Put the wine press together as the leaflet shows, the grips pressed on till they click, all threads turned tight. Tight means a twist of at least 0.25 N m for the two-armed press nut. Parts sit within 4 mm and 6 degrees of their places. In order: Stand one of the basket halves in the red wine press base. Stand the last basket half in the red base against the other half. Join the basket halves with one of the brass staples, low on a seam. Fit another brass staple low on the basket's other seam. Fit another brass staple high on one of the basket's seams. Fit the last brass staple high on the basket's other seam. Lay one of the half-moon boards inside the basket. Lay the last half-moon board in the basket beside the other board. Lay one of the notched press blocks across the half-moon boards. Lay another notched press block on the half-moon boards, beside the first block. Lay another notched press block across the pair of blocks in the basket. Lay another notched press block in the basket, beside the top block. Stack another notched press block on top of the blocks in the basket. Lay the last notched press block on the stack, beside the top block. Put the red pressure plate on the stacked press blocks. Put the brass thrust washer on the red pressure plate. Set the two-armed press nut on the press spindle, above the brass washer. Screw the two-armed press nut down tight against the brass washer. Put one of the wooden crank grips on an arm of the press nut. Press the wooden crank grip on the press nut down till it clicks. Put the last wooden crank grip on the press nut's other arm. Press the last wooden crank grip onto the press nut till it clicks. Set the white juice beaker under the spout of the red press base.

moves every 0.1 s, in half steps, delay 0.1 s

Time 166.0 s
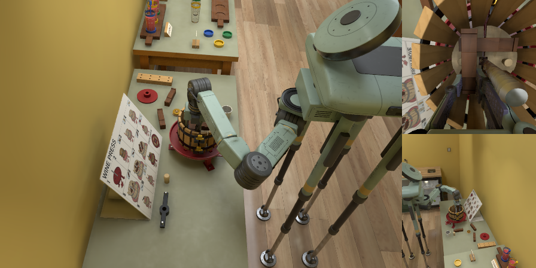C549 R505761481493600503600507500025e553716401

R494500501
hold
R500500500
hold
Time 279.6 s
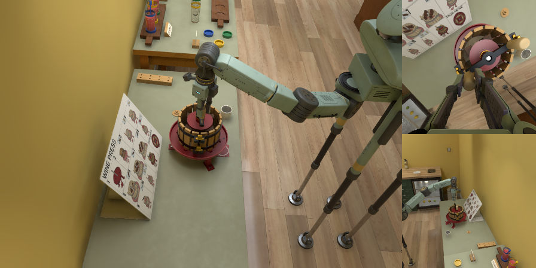C549 R514724473500600500552500585023e596695458

R499512502
hold
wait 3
R502502501
R502504501499500497500
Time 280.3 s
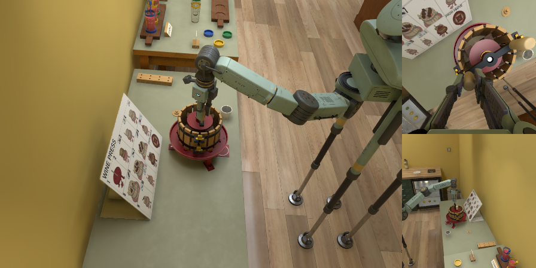C549 R514726473500600500552500585023e597697456

R502504501
R499506502
R500508500
R500512500
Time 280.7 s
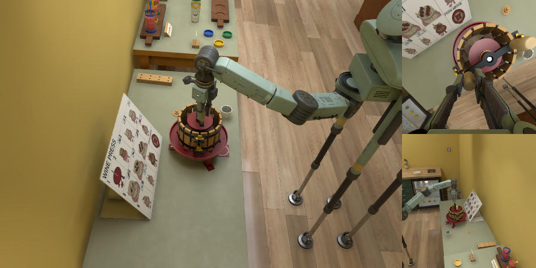C549 R514727473501600500552500585023e596697456

R500516500
R500518500
R500514500
R500510500
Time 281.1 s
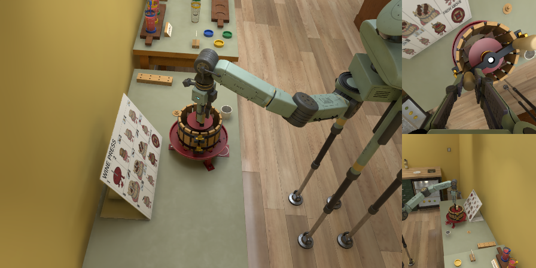C549 R514730473501600500552500585023e597699455

hold
hold
hold
hold
R500502500500500500510
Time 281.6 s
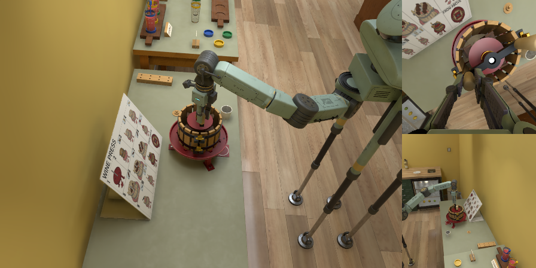C549 R514731473501600500552500585023e597699454

hold
hold
hold
R500498500
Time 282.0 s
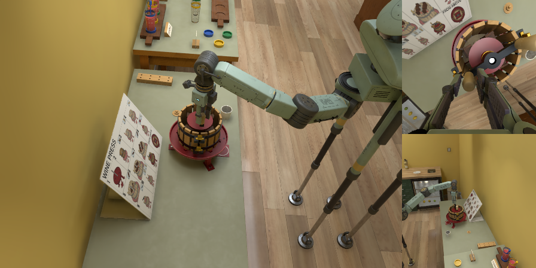C549 R514731473501600500552500585033e597699454

R500492500
R500482500
R500470500
R499462502
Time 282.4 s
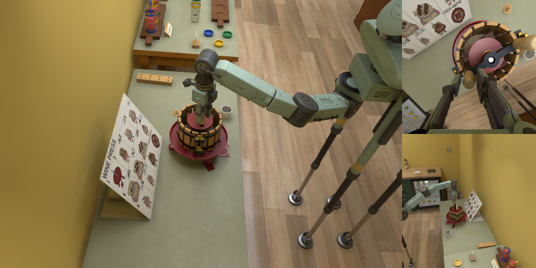C549 R514729473501600500552500585033e597699455

R500466500
R500478500
hold
hold
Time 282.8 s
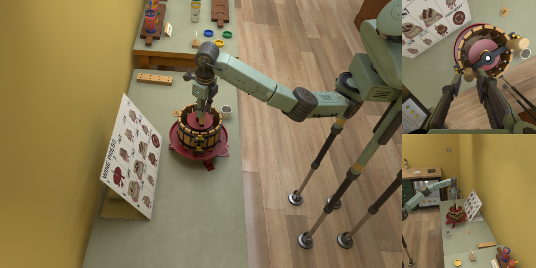C549 R514723473501600500552500585033e596695458

R500500500
R500500500500500500467
hold
hold
hold
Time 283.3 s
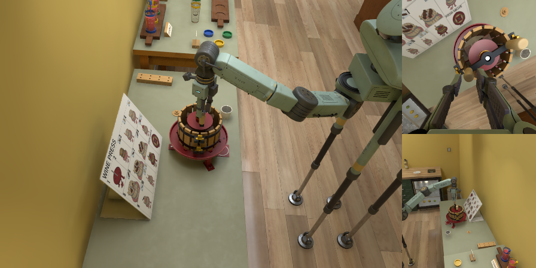C549 R514722473501600500552500585030e596695458

hold
hold
hold
hold
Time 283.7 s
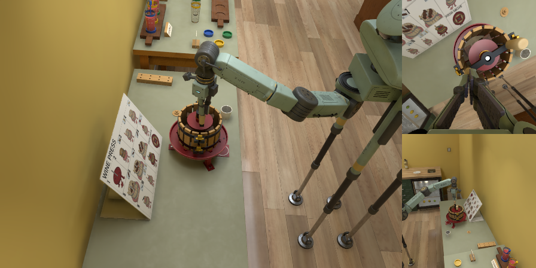C549 R514722473501600500552500585000e596695458

R501502498
R504508498
R503512499
R500514500
